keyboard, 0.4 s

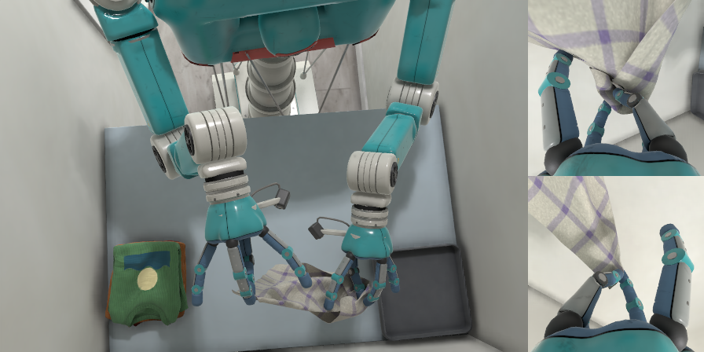R -18 591 -78, 21 18 -96, -15 -97 -21, 0, tips 0 5 120, 76 0 121, 0 9 127, -75 0 122. L 172 754 -108, -3 28 -96, -50 83 25, 0, tips 0 3 125, 75 0 122, 0 -9 125, -76 0 122. Base. Camera 1932, 0 99 13, 100 0 0

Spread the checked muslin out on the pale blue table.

R> r4 s1 j1 L> a2 f2
